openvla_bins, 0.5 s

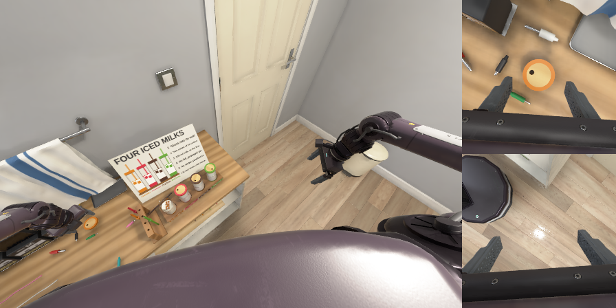R 352 67 665, -26 52 81, 17 -80 57, 110. L -680 311 707, -22 45 86, 51 -70 50, 75. Base. Camera 832, 0 -58 -82

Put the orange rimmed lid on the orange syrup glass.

128 128 128 128 128 128 255 122 145 159 128 128 128 175 128 128 128
